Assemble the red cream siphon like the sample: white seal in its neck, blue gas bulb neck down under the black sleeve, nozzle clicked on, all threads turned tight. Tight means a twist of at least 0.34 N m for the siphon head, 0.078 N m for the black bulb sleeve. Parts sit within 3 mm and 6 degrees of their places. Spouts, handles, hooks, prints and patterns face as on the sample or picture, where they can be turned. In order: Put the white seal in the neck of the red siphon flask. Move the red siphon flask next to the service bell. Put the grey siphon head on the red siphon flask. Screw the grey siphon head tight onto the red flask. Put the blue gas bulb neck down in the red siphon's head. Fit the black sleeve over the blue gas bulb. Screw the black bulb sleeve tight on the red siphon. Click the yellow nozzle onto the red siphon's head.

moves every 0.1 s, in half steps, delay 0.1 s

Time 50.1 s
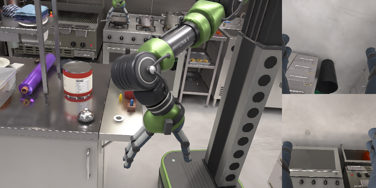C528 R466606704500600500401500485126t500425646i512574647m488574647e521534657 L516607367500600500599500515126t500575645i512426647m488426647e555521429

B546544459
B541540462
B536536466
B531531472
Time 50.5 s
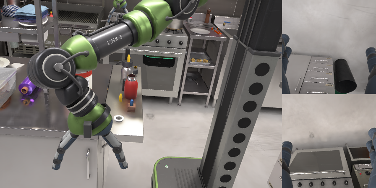C528 R468606701500600500400500497126t500425646i512574647m488574647e517534648 L478607361501600500600499503126t500575645i512426647m488426647e524520417

B525525477
B519518483
B512512489
B505506495
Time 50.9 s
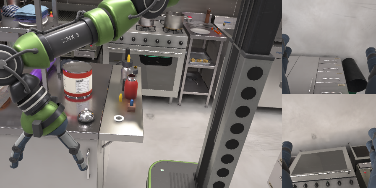C528 R469606700500600500400500503126t500425646i512574647m488574647e515534643 L458607359501600500600499497126t500575645i512426647m488426647e505520412

hold
hold
hold
R505498496
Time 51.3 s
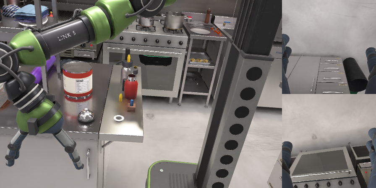C528 R470606700500600500400500504126t500425646i512574647m488574647e514534642 L458606359500600500600500496126t500575645i512426647m488426647e503520411

hold
hold
hold
hold
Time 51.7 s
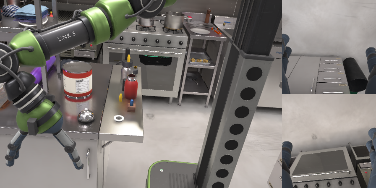C528 R470606700500600500400500504126t500425646i512574647m488574647e514535642 L457606359500600500600500496126t500575645i512426647m488426647e503521411

hold
hold
hold
hold
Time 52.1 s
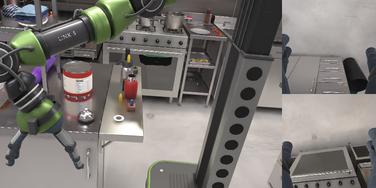C528 R470606700500600500400500504126t500425646i512574647m488574647e514535642 L458606359500600500600500496126t500575645i512426647m488426647e503520411

hold
R504490497e497486501 L505490503e499498502
R505476498e497472501 L505474503e499484502
R505456498e498458499 L505456503e499462502
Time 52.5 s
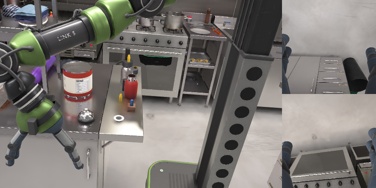C528 R470605700500600500400500504126t500425646i512574647m488574647e514535642 L457606359500600500600500496126t500575645i512426647m488426647e503520411

R506440497e499452497 L506440501e497438501
R506432497e498440499 L506430501e496428500
R506432497e497436501 L506432501e497434501
R506436497e496432500 L505436503e499442502
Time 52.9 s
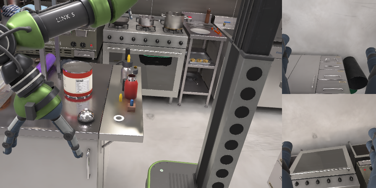C528 R470596700500600500400500504126t500425646i512574647m488574647e515528642 L457596359500600500600500496126t500575645i512426647m488426647e503510411

R505438496e496432500 L505438503e499448502
R505442496e497436501 L505440503e501452503
R504450497e496432500 L505450503e502472505
R505466498e495446502 L505466503e503490506
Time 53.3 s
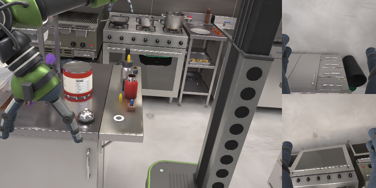C528 R470586700500600500400500504126t500425646i512574647m488574647e514518642 L457586359500600500600500496126t500575645i512426647m488426647e503500411

L505484503
hold
hold
R502500497t500501500i500499500m500499500 L502498501499500502500t500499500i500501500m500501500
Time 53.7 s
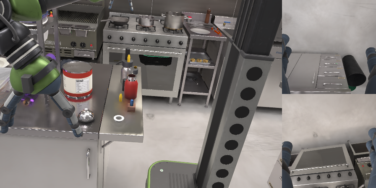C528 R470583700500600500400500504126t500425646i512574647m488574647e514512642 L458584359500600500600500496126t500575645i512426647m488426647e503498411

R497514489501494503500t500509500i500491500m500491500 L490500490493500508500t500491500i500509500m500509500
R489532478501488507500t500512500i500488500m500488500 L478504478490500515500t500488500i500512500m500512500
R478558458501478510500t500511500i500489500m500489500 L480510482491498516500t500489500i500511500m500511500e508550507
R468578439499468513500t500510499i500490499m500490499 L490516497499496511500t500489500i500511500m500511500e517564511
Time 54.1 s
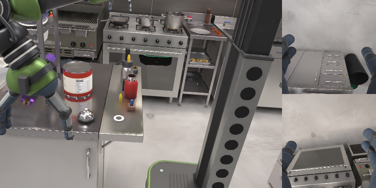C528 R468587698498600500400498500111t500435646i512563647m488563647e515515641 L455584357496600497600504496112t500565646i512436647m488436647e503499411

R461588421501460514500t500511500i500489500m500489500 L502522513505496507500t500489500i500511500m500511500e517568511
R459590409500456516500t500511500i500489500m500489500 L508532523510494508500t500489500i500511500m500511500e517560511
R460584398500454516500t500512500i500488500m500488500 L510540531513492510500i500506500m500506500e518552508
R465576389500454516500t500511500i500489500m500489500 L514548537516490509500t500499500i500502500m500502500e521544507
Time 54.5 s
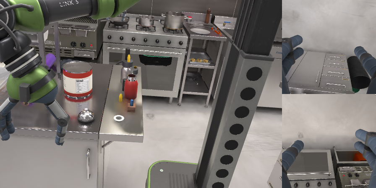C528 R461601686490600499403490478086t500448646i512551647m488551647e517531631 L454588358491600499600509499086t500552646i512449647m488449647e506510413

R471566383501454514500t500511500i500489500m500489500 L515554543519490511500t500493500i500506500m500506500
R476558379499452513500t500511500i500488500m500488500 L516558545521490512500t500481499i500515500m500515500
R479550376500452512500t500504500i500497500m500497500 L518558546520490513500t500496500i500503500m500503500
R485544375499452511500t500516497i500488498m500488498 L519558549520488513500t500506500i500496500m500496500
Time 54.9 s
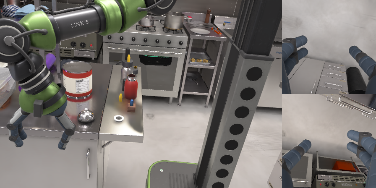C528 R456612666483598496414483453059t500461646i512537647m488537647e523546617 L455598365485598509599515506065t500540646i512458647m488458647e510519414

R490536373500452509500t500503499i500498499m500498499 L520558550520490513500
R495530374500452509500t500515497i500488498m500488498 L520558550520490513500
R497524373501452507500t500496501i500502501m500502501 L521556553520490513500
R502520373501452507500 L521554553520490513500
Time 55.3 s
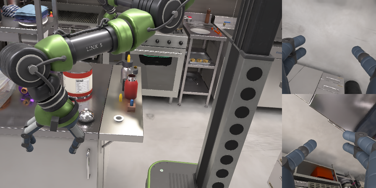C528 R453618645480598491431479431040t500472644i512529645m488529645e530557604 L457608373477595519597521514080t500550646i512452647m488452647e515530417

R506514373499450506500 L523552554522490514500
R510512375499450506500i500502500m500502500 L525552555522490514500
R513508377500450504500 L525552557520490513500
R517506379500452504500 L525550557520490513500
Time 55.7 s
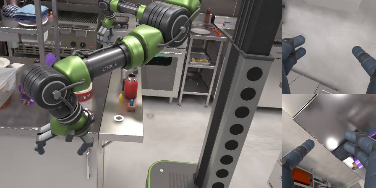C528 R454621623480597485454478414051t500466645i512533647m488533647e539564593 L461617382468590528594526523081t500550646i512452647m488452647e522539420

R519504383500452504500 L527546558520490513500
R520502385500452504500 L527544558520488513500
R524502387501450503500 L528544561520488513500
R524500390501450503500 L530542562520488513500
